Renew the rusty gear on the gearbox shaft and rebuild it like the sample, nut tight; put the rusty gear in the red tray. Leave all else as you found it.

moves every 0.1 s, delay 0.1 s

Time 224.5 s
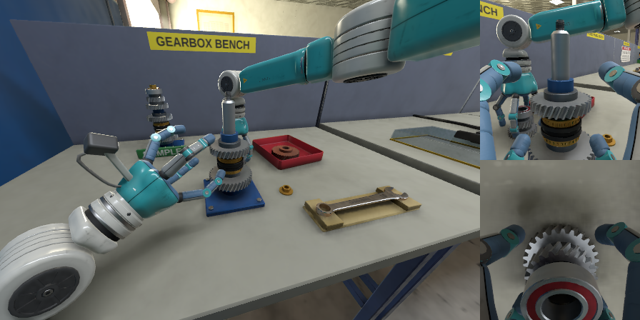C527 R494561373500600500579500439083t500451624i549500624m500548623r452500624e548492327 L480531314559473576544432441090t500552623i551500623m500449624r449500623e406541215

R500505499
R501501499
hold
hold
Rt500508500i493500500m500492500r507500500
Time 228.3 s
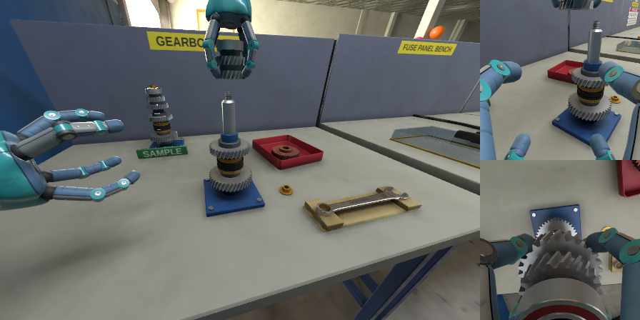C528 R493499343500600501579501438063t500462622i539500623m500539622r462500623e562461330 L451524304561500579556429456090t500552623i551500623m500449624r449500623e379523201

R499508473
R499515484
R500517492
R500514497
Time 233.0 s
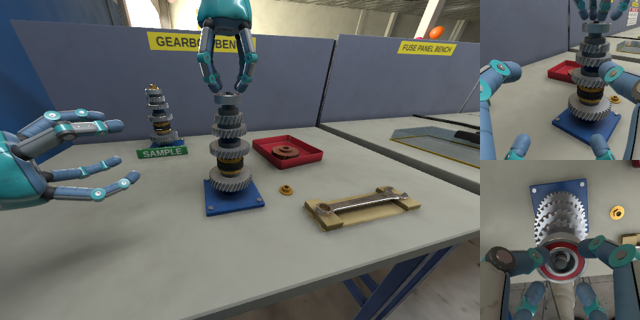C527 R493505330500600500579500438036t500479623i528500624m500529624r473500624e564464330 L451524304561500579556429456090t500552623i551500623m500449624r449500623e379523201

hold
hold
hold
R501502499
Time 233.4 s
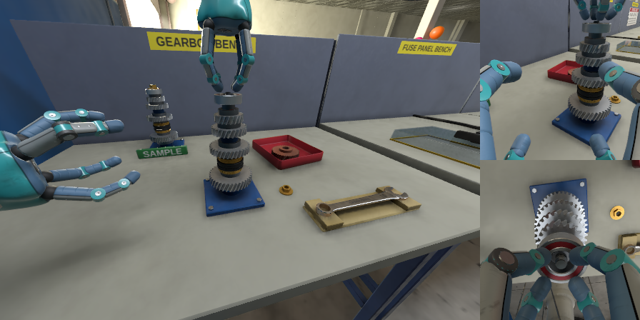C527 R493505330500600500579500438027t500480623i520500623m500520623r479500623e564464330 L451524304561500579556429456090t500552623i551500623m500449624r449500623e379523201

R501504499
R500505499
R500505499
R500507499r501500500
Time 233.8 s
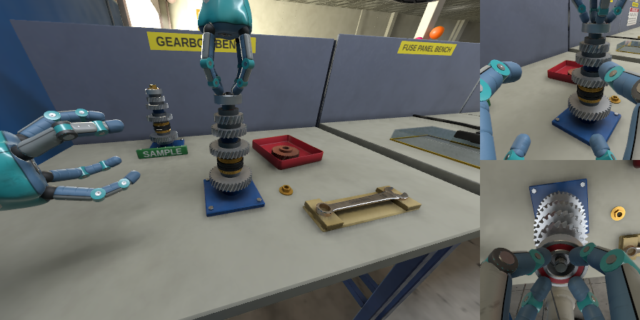C527 R493506330500600501579501438026t500480623i520500623m500520623r480500623e564465330 L451524304561500579556429456090t500552623i551500623m500449624r449500623e379523201

R500509499
R500510499
R501512499t500499500r501500500
R501514499m500501501
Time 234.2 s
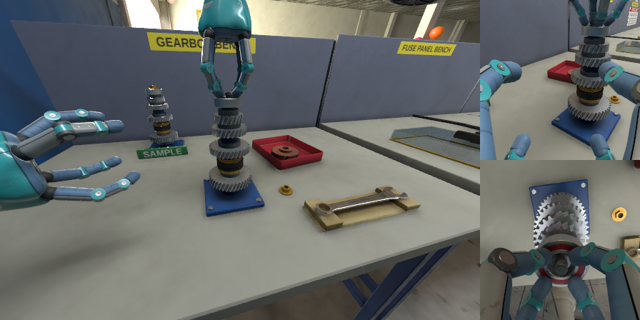C527 R493507331499600501579501438025t500480623i520500623m500519623r480500623e564465331 L451524304561499579556430456090t500552623i551500623m500449624r449500623e379523202

R501516499
R500517500
R500518500
Rt500500501r499500501
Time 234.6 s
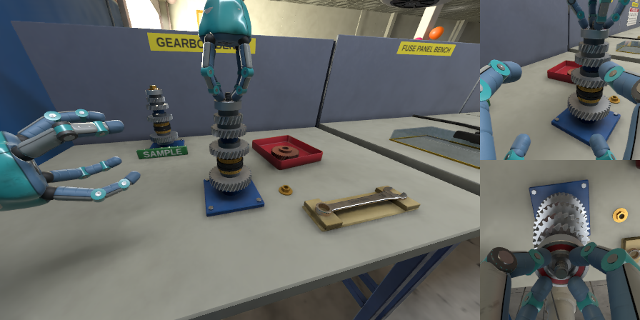C527 R492509331499600501579502438026t500480623i520500623m500519623r481500623e564466331 L451524304561499579556430456090t500552623i551500623m500449624r449500623e379523202

Rt500499501
Ri499500502m500502502r498500502
Rt500499501
R501514499
R501507499i500500501m500501500r499500500
R501498499t500499500i501500500
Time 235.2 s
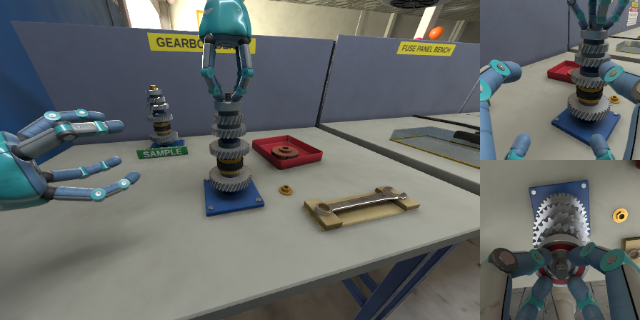C527 R493509331499600501579502438025t500480623i520500623m500519623r481500623e564466331 L451524304561499579556430456090t500552623i551500623m500449624r449500623e379523202

R502485499t500497500i503500500m500503500r498500500
R505472499t500496500i505500500m500504500r496500500
R512472499t500496500r496500500
R521482501m500503500
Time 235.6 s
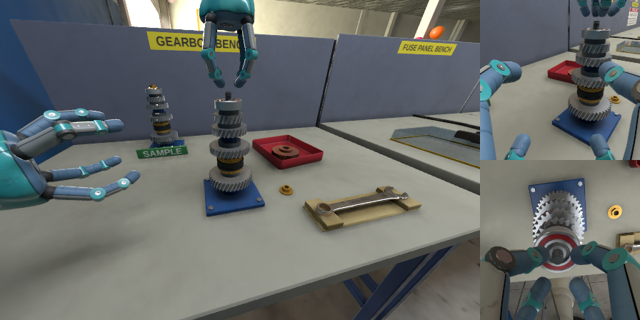C527 R494501330500600500579500438031t500477623i523500623m500522623r478500623e564463330 L451523304561500579556429456090t500552623i551500623m500449624r449500623e379523201

R532495502r498500500
R540505502
R540516502
R536527502
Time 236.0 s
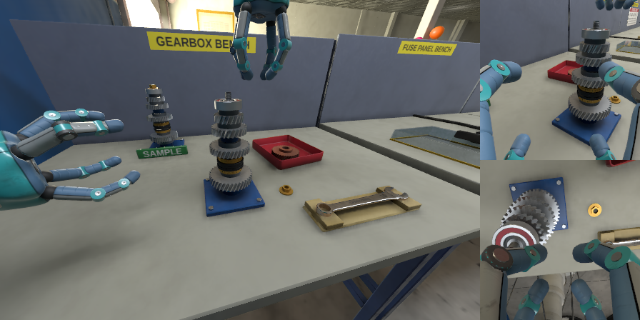C527 R508501331500600500579501438035t500476623i524500623m500524623r476500623e576462329 L451524304561500579556429456090t500552623i551500623m500449624r449500623e379523201

R527538501
R521546501
R516550500
R514552500
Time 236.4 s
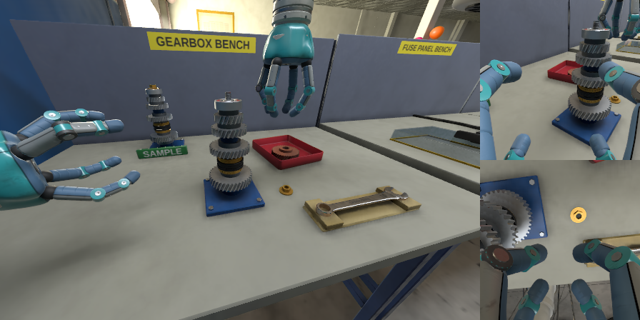C527 R520521332500600500579500438035t500476623i524500623m500524623r476500623e591471326 L451524304561500579556429456090t500552623i551500623m500449624r449500623e379523201

R513552500e511519496
R513551500e509518496
R513547500e510521495
R512542500e506519496
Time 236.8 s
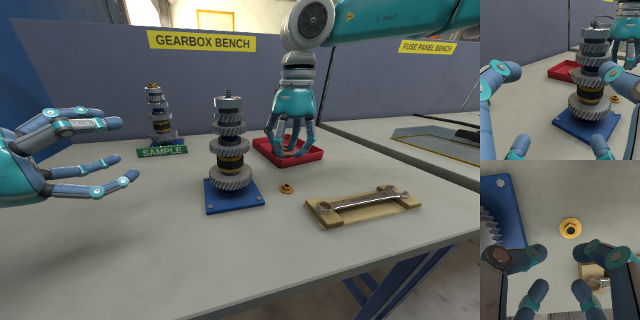C527 R525540332500600500579500439035t500476623i524500623m500524623r476500623e595476324 L451523304561500579556429456090t500552623i551500623m500449624r449500623e379523201

R509532500e504515497
R505521500
R502509500
hold
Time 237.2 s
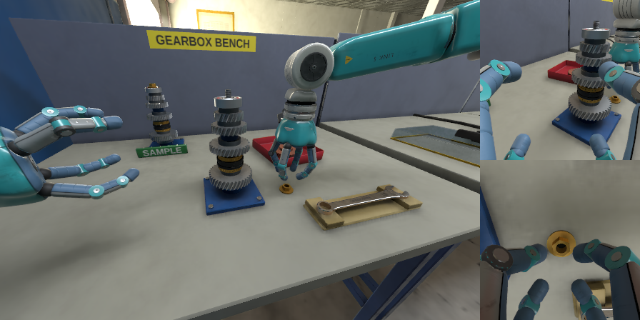C527 R528553333500600500579500439035t500476623i524500623m500524623r476500623e597483323 L451522304561500579556429456090t500552623i551500623m500449624r449500623e379523201

hold
R500498499
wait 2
R500501500500495500500
R500503500500490500500
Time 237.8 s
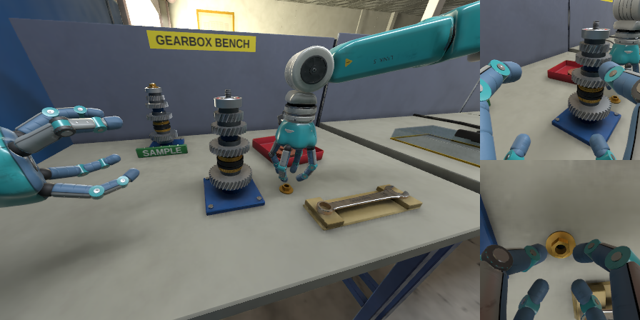C527 R528553333500600500581500441035t500476623i524500623m500524623r476500623e597483323 L451523304561500579556429456090t500552623i551500623m500449624r449500623e379523201

R500506500500486500500
R500509500500486500500
R500513500500490500500
R501515500500495500500
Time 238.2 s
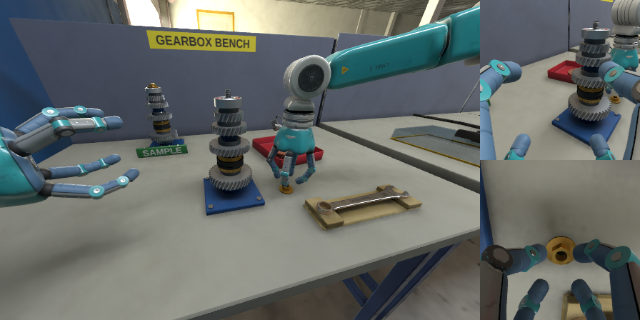C527 R528557333500600500590500456035t500476623i524500623m500524623r476500623e596485323 L451523304561500579556429456090t500552623i551500623m500449624r449500623e379523201

R501514499
R500510499
R500505499
hold
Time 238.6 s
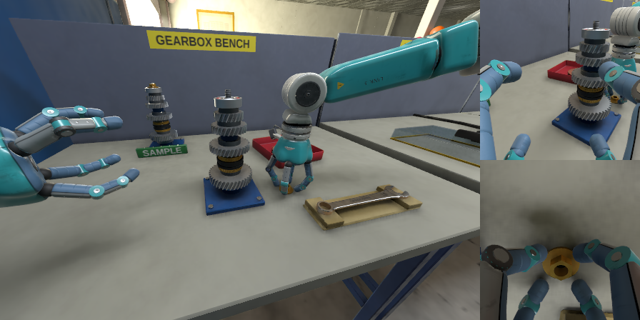C527 R528562333500600500591500458035t500476623i524500623m500524623r476500623e596488323 L451523304561500579556429456090t500552623i551500623m500449624r449500623e379523201

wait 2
Rt500506500i495500500m500496500r505500500
hold
Rt500506500i495500500m500496500
Rt500506500i494500500m500496500r505500500
